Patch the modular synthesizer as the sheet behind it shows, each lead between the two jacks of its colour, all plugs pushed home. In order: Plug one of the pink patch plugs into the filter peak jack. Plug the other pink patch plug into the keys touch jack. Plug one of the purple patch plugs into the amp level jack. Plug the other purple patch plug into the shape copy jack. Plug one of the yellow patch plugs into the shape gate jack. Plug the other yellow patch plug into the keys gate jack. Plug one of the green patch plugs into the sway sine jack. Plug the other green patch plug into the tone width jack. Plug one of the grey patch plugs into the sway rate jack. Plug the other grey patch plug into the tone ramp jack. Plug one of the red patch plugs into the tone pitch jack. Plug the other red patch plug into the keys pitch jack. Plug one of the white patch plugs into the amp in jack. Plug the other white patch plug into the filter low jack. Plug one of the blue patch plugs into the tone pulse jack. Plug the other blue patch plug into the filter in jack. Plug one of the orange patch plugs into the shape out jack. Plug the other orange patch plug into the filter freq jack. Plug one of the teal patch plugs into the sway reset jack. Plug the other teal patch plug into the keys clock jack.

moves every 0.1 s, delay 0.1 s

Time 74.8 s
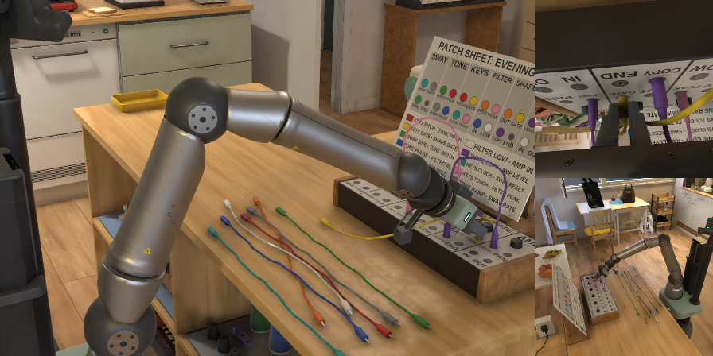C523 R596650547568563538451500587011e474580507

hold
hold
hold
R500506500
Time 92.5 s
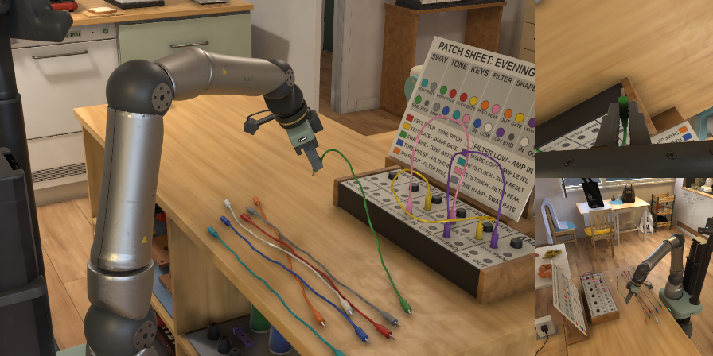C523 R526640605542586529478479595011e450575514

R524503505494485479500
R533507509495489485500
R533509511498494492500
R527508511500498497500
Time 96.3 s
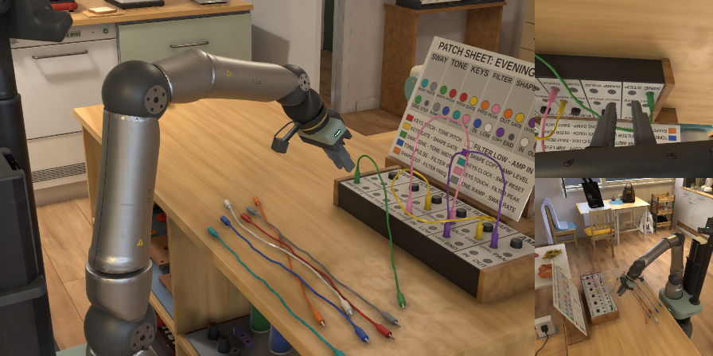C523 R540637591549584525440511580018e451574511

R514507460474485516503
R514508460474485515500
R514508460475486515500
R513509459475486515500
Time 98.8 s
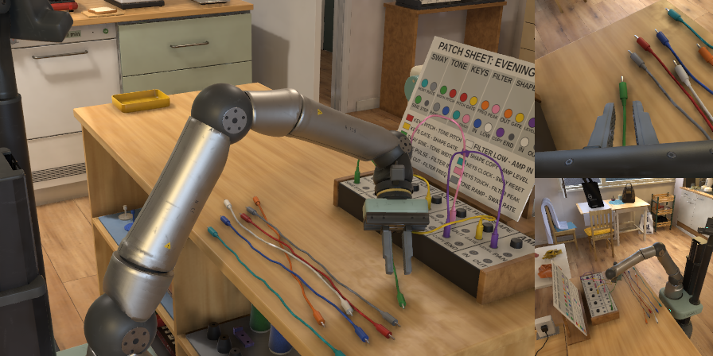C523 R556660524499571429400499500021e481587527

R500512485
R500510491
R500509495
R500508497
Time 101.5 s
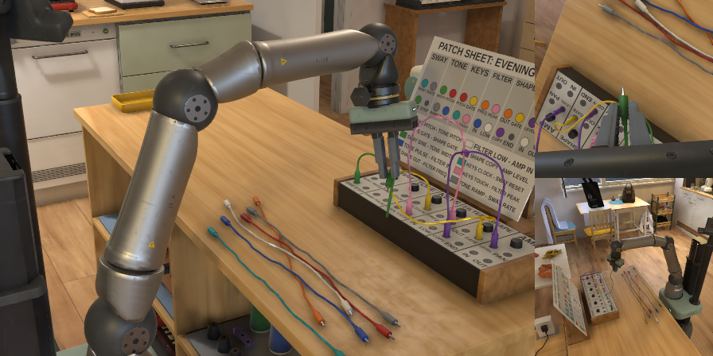C523 R553623551515597481413522543011e467579517

R493482551523513487500
R492483552522513487500
R492490551522513487500
R492500549522513486500
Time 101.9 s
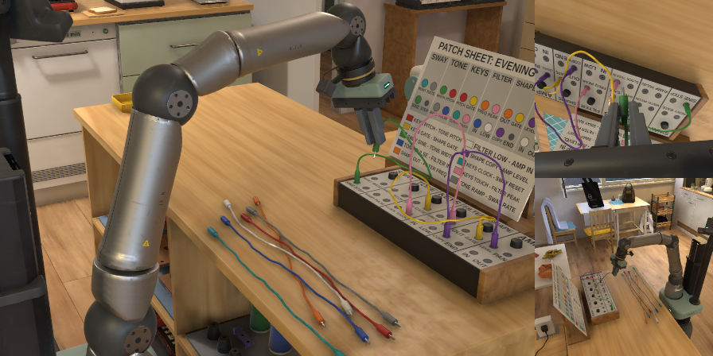C523 R550615574533594509428519567011e459577515

R494518539522512486500
R496537526521511487500
R500551513517510490500
R506557507512507493500
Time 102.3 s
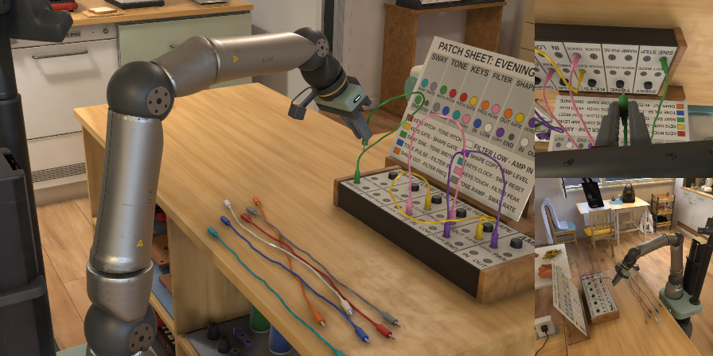C523 R547622591554579529446506584011e451575510

R521548511507503496500
R534533517
R535520518
R527510514500500499500
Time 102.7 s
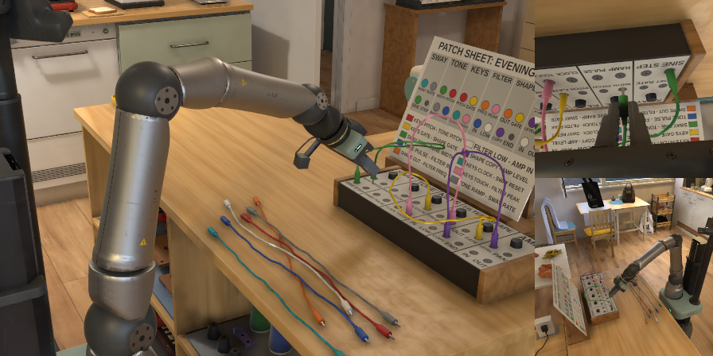C523 R555641596561571535451499587011e456576516

R519505510
R515504507
R508502504
hold
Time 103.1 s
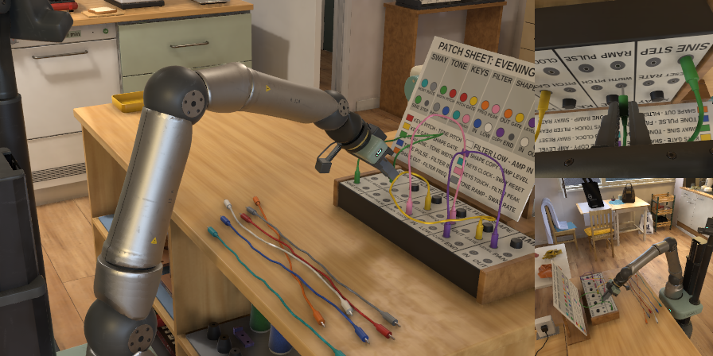C523 R565644602561571535451499587011e464580523

R500499500
hold
hold
hold
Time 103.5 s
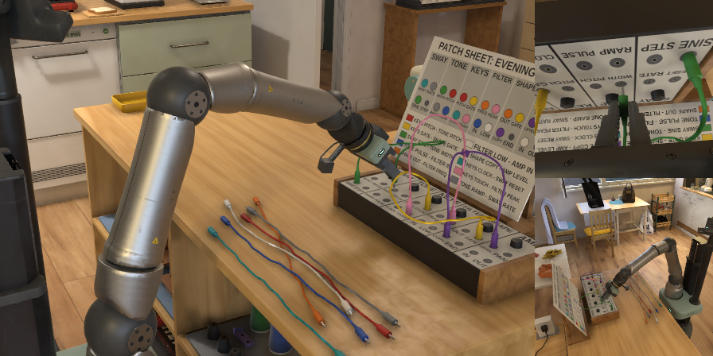C523 R565645602562571535451500587011e464580523

hold
hold
R501503499
R502505499
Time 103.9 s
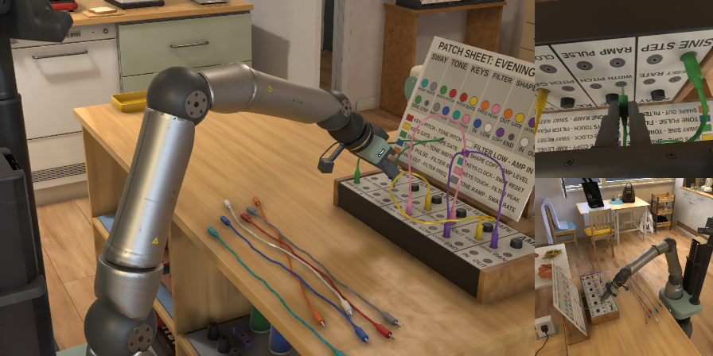C523 R565645602562571535451500587011e464580523

R502506499
R501506500
R500508500
R500511500
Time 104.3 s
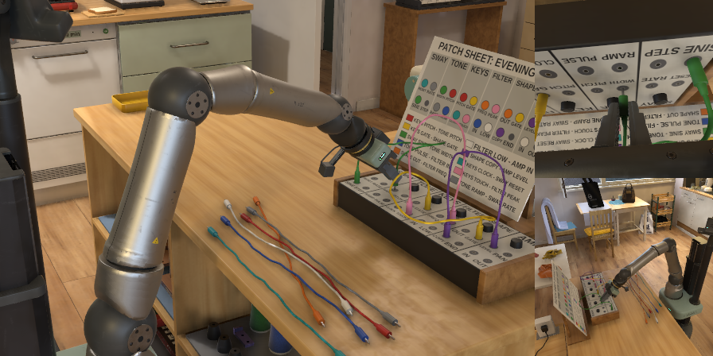C523 R566646602562571535451500587011e465580524

R500514500
R500514500
R500514500
hold
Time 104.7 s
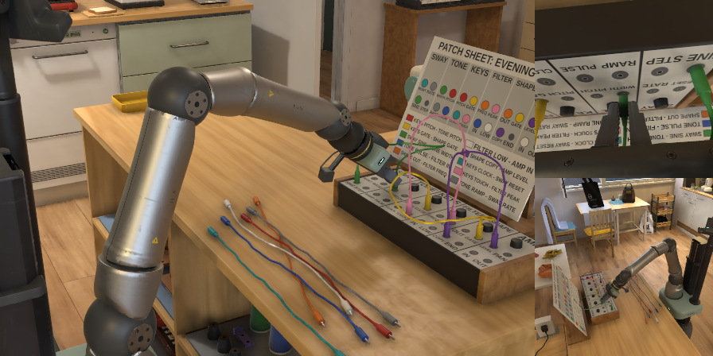C523 R566649602563570535451499587011e465580524

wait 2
R500506499
R500502499498500502510
R500502499498500502507
hold
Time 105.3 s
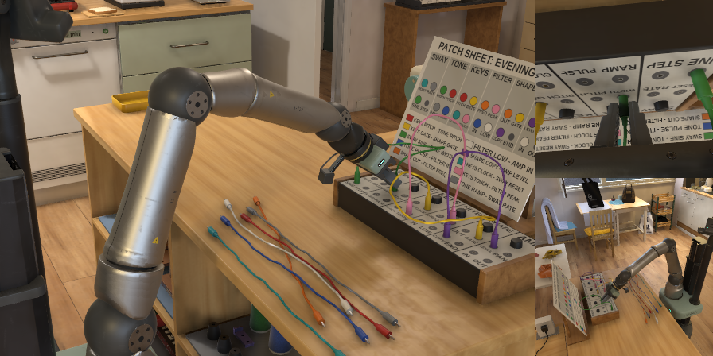C523 R566650601562570535451500587021e465580524

R500500501
R499499500
R495494497
R489487494
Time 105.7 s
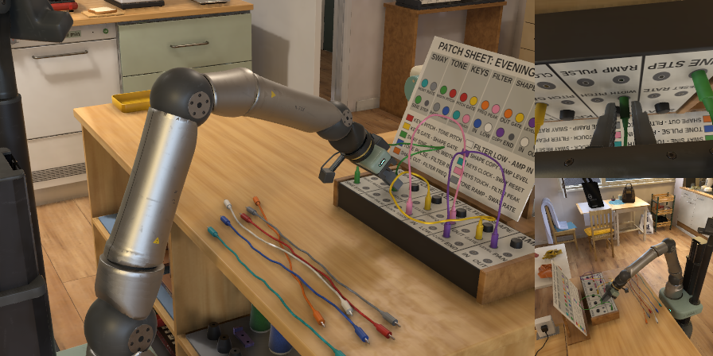C523 R566650601561571534451500587018e465580524

R480477490
R472470486501501501500
R463466484502503504500
R457469484502506508500
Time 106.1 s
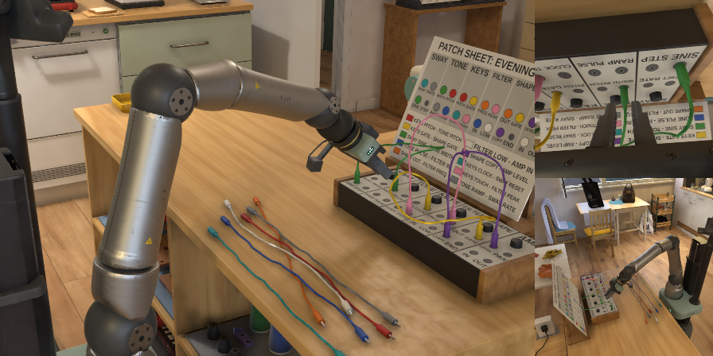C523 R558640597561571535452499588018e458577517

R462480488504512516500
R470493493506517524500
R475503496507519527500
R475506497507519527500
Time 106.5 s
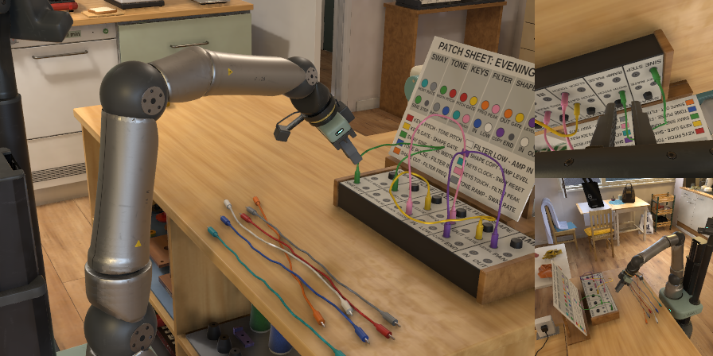C523 R542631592549582530469484594018e450574509

R476509498507520527500
R475511499508520528503
R475512499508519527500
R475512498507519527500
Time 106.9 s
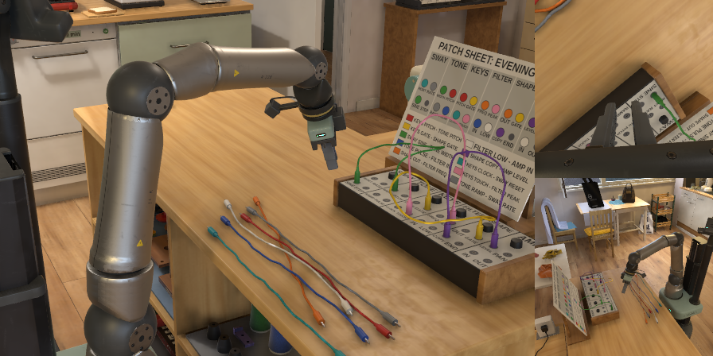C523 R530635591522593529507469595020e452575511

R473512498507519527500
R473512498508519527500
R472512498508519527500
R472513498507519527500
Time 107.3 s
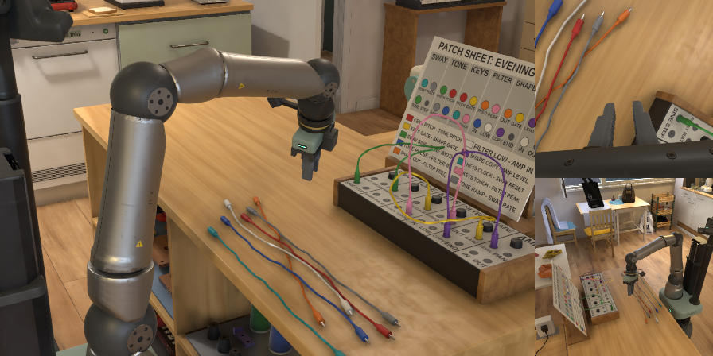C523 R518640590493592538547470583021e453575510

R471514499507519527500
R471516500508519526500
R471521502507517523500
R472524504506514520500
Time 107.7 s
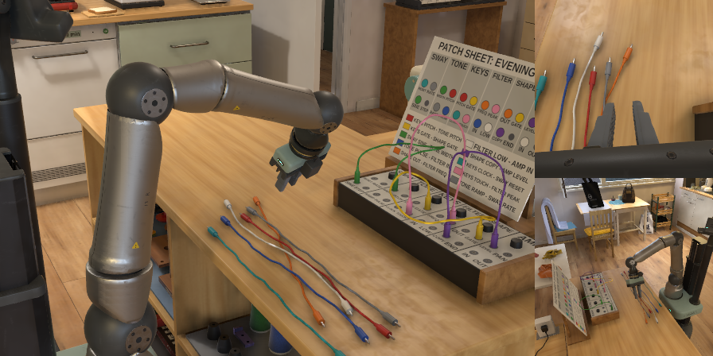C523 R506646589471580553578487562021e452574508

R480523506503509512500
R489518505501503504500
R495510504500500501500
R499503501
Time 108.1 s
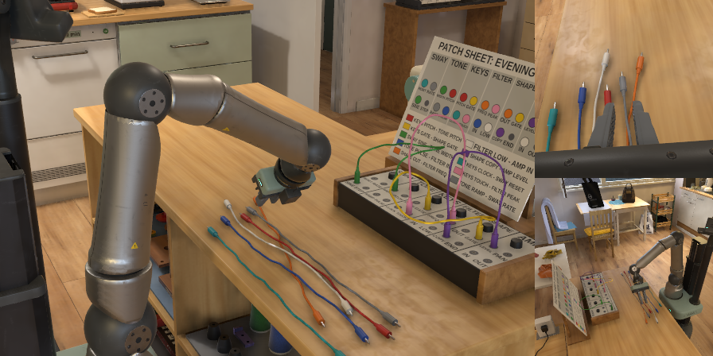C523 R497656591465571561587500550021e452574508

hold
hold
R498502503
R496504507500500500497
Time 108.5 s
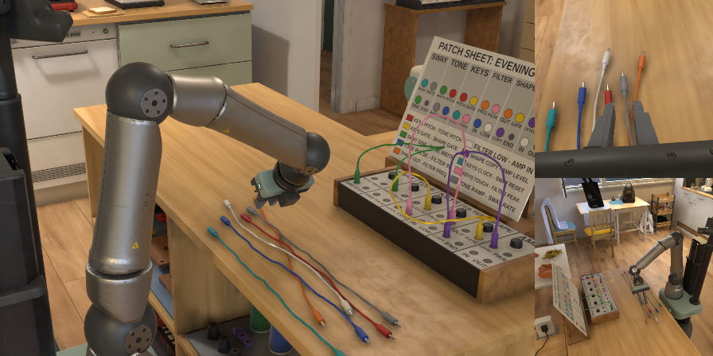C523 R497656592464571561587501550021e452574508

R492507513
R489511517500499500500
R489513519
R490513517
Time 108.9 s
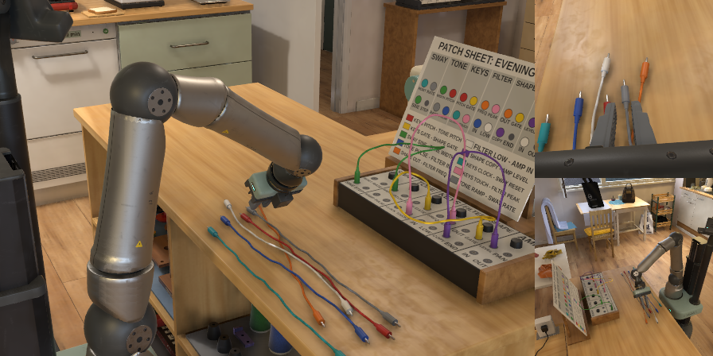C523 R493660598464571561586501551018e453575510

R492512512
R495511508
R497508505
R498508503
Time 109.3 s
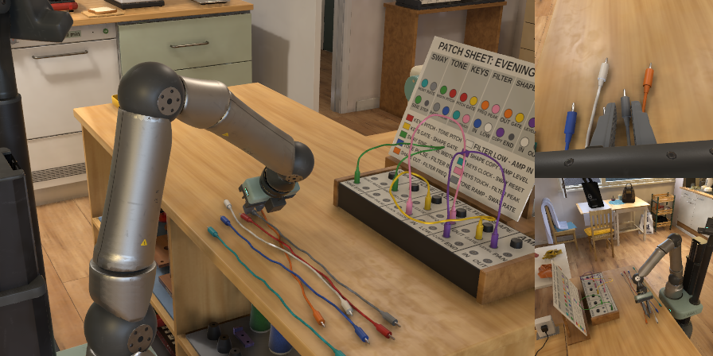C523 R490665603464571561586501551018e455576514

hold
hold
hold
hold
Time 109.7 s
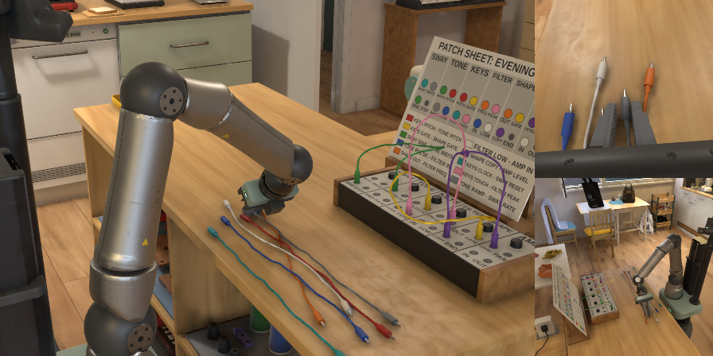C523 R489667603464570561586500551018e456576515

hold
hold
hold
hold
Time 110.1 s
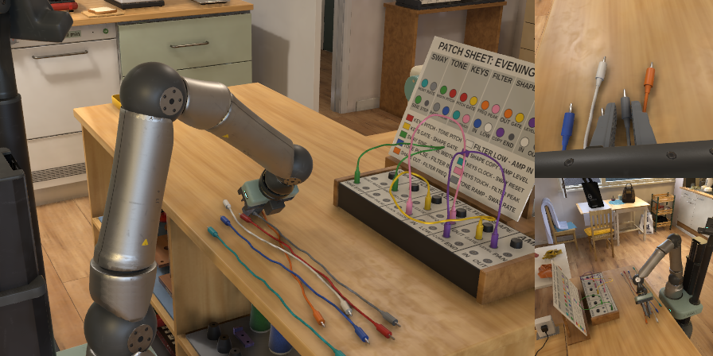C523 R489667603464570561586500551018e456576515

hold
hold
hold
hold
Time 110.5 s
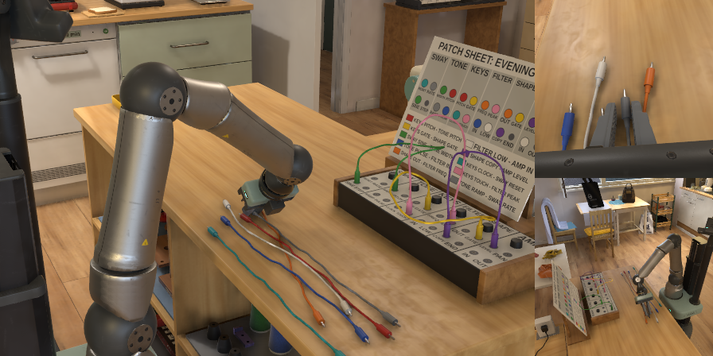C523 R489667603464570561586500551018e456576515

hold
hold
R500501500500500500482
hold
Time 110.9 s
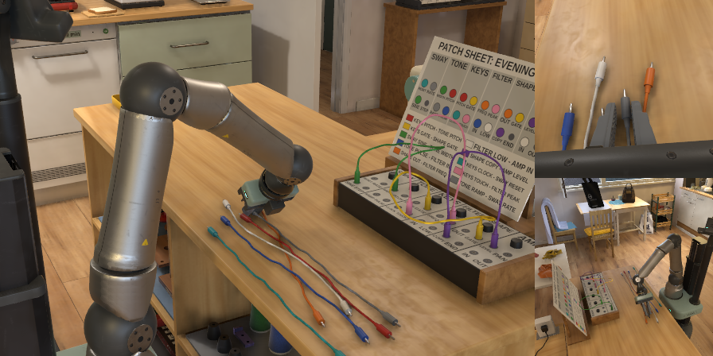C523 R489667603464570561586500551018e456576515

hold
hold
hold
R500494500
R501485500499499500500
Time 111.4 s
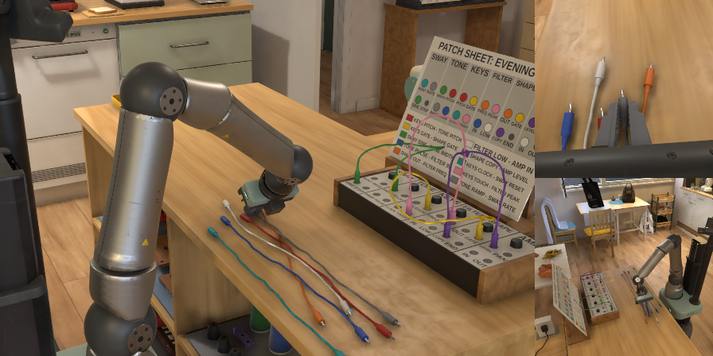C523 R489667603464570561586500551011e456576515

R506472499499496495500
R513464499498493490500
R518465498495488484500
R523472498493484478500
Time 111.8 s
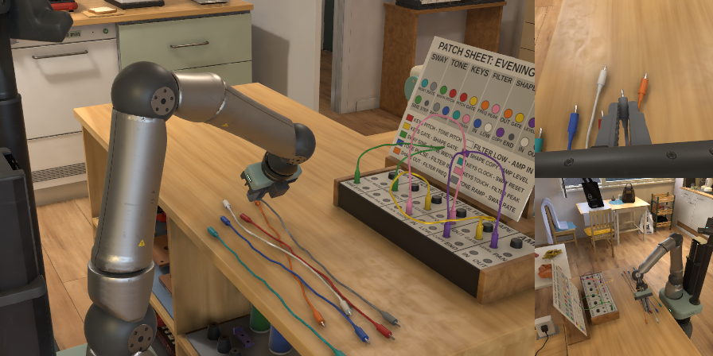C523 R492656603466574558583495555011e453575512

R526478498493482475500
R527483498493482475500
R528488498493482475500
R529491498493482475500
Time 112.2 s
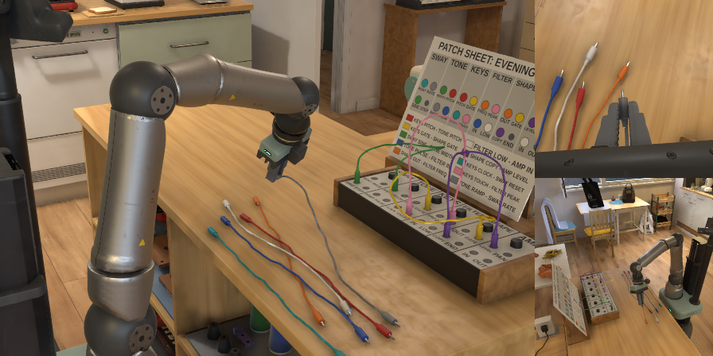C523 R503645602482589542560476576011e453575513

R528494498493482475500
R527495497493481474500
R527495497493482474500
R526496497493482475500
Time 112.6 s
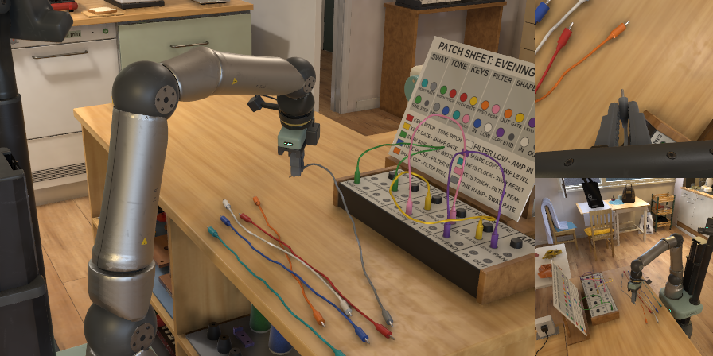C523 R516642601508595531524468591011e453575514

R525497497493482475500
R525497497494482474500
R524498497494482474500
R524499497493482474500
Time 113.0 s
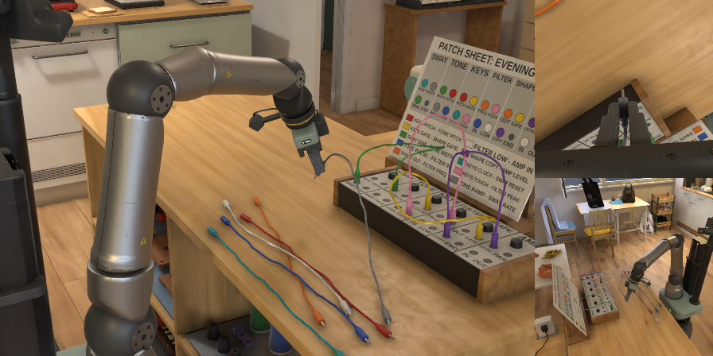C523 R527641600536589528486475596011e451575513

R529501500493482475500
R534503504494483477500
R541507512496489485500
R545509519498496494500
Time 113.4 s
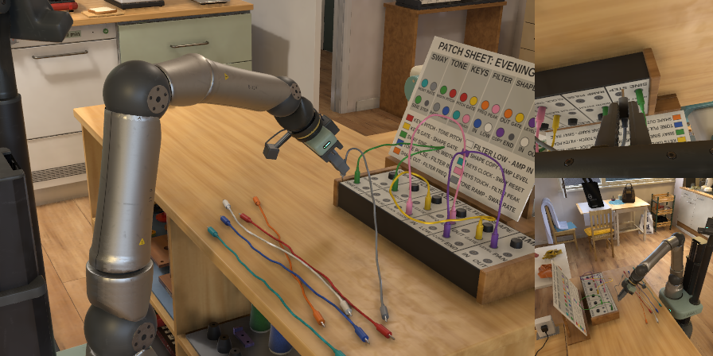C523 R540641600558574533455496589011e451575512

R541509519
R530506514
R521504511
R515503508
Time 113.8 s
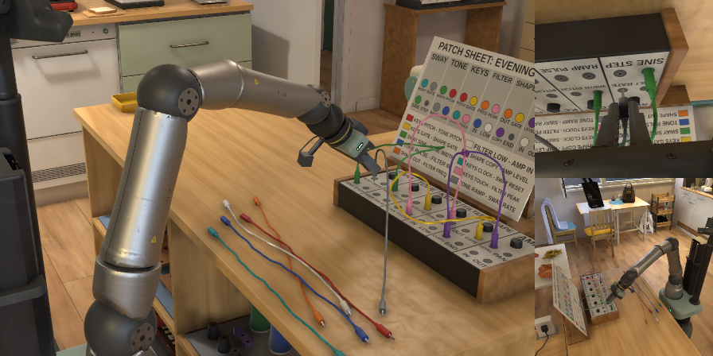C523 R557644608561572534451500587011e462579523

R508501505
hold
hold
hold
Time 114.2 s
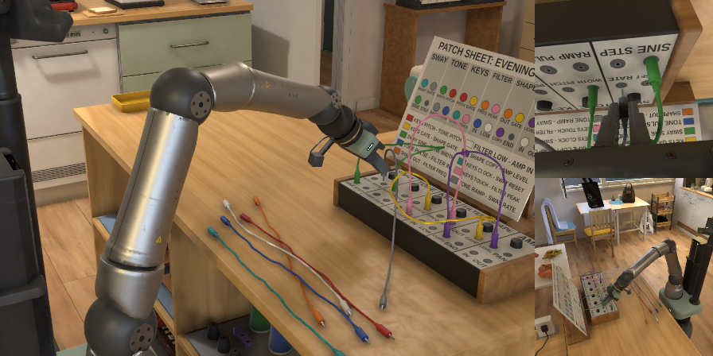C523 R561645610561572534452500587011e465581526

hold
hold
hold
hold
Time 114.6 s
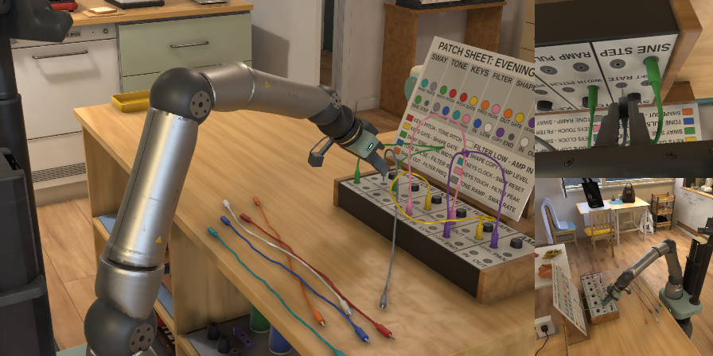C523 R561645610561572534452500588011e465581526

R501503499
R501505499
R501507499
R500507500
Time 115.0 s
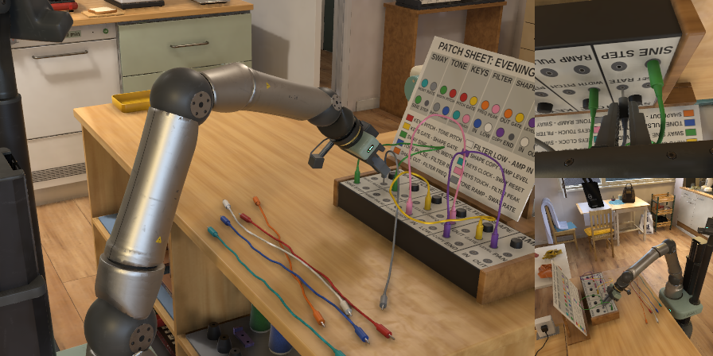C523 R561646610561572534452500588011e465581526

R500508500
R500510500500500500500
R500513500
R500514500
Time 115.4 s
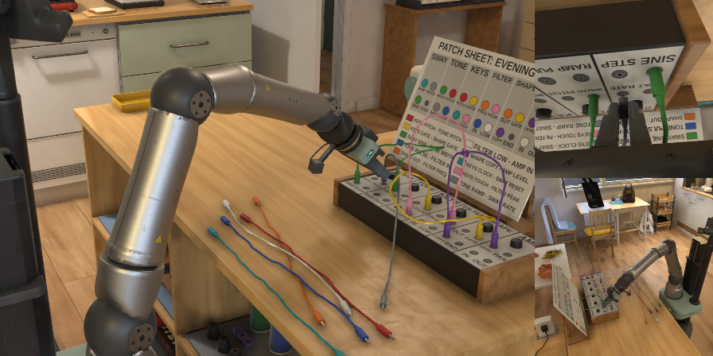C523 R561648610562571535452499587011e465581527

R500514500
hold
hold
R500505499
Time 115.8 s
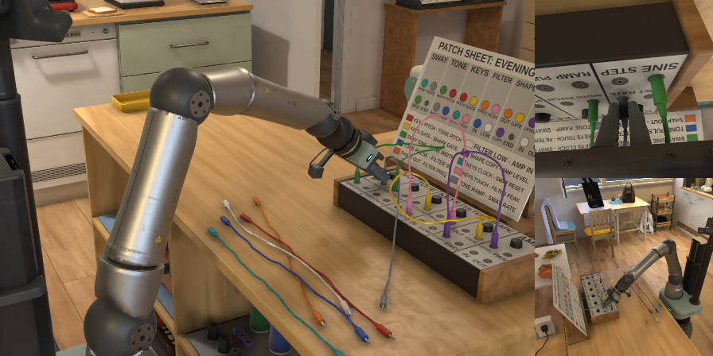C523 R561650610562570535452499587011e465581527

R500502499498500502510
R500502499499500502507
R499499500
R495494498
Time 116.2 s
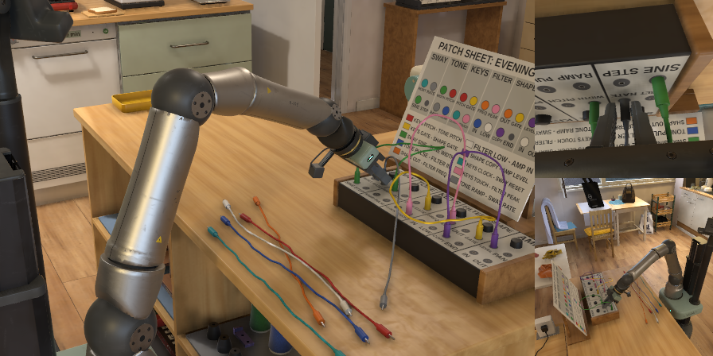C523 R561650610561571534452499587018e465582527

R490488496
R483480491
R477474486499500500500
R472467478
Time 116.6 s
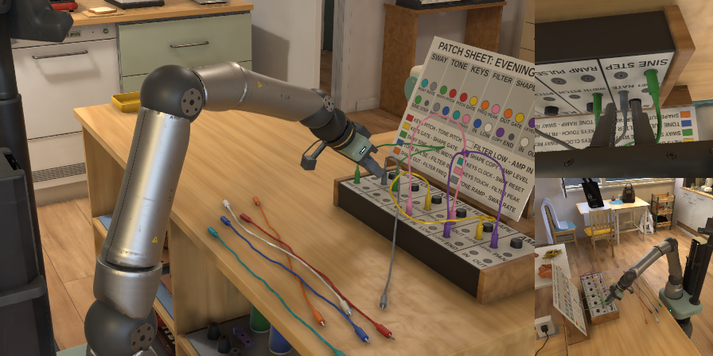C523 R556644607561571535451499587018e462579523

R471466470497499502500
R480475462490496507500
R491489458483492513500
R500500459480489517500
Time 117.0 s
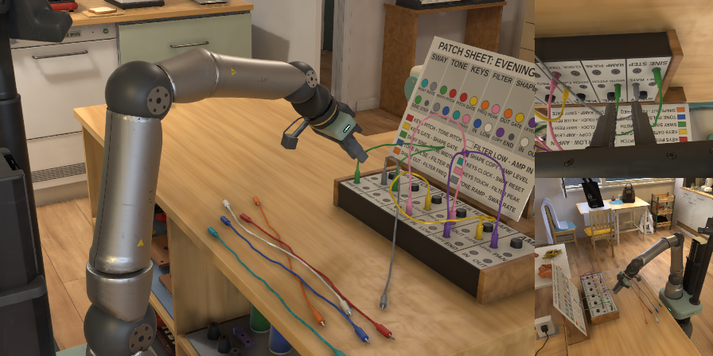C523 R546632592555578529448505585018e451575511

R505506462478488518500
R508511464477488518500
R508512463477489518503
R508512462477489518500
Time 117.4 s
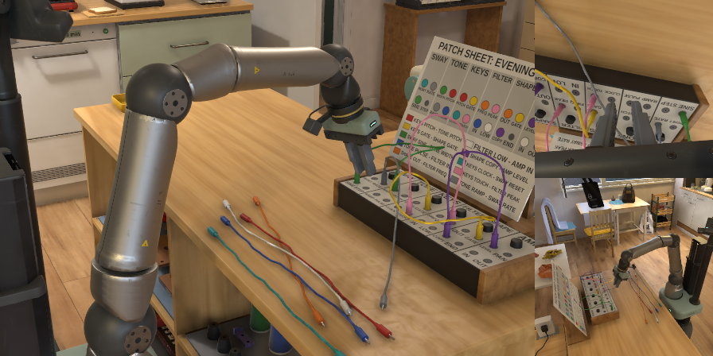C523 R547634576529595508431515571018e458576514

R508513462477489518500
R507513461477489518500
R507513461477489518500
R506514461477489518500
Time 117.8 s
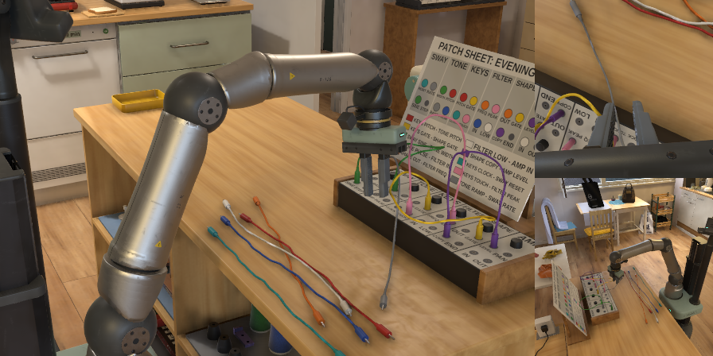C523 R550639559504597477416516552021e471581521

R505515461477488517500
R504516460478488517500e519514514
R503517460478490517500
R501522462482492514500
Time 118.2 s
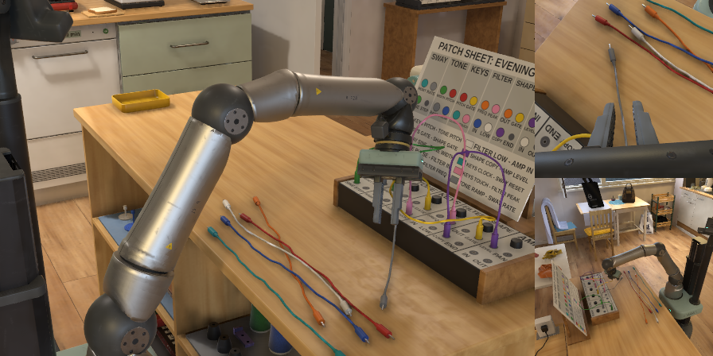C523 R552646542488583446406507532021e481588527

R500526465487493510500
R499522475493496505500
R499517487497499502500
R500509495
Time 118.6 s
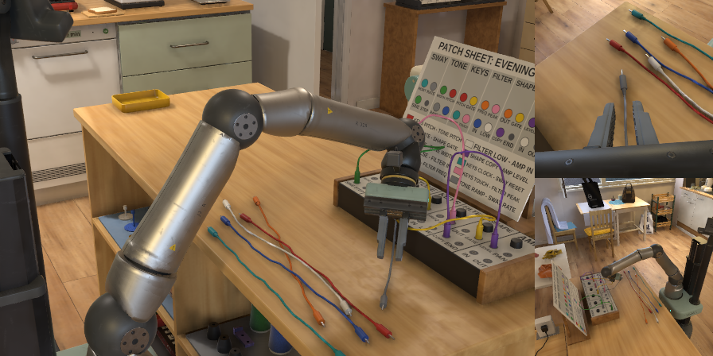C523 R552655529483571432403499524021e485590528

R500503499
hold
hold
R499502497
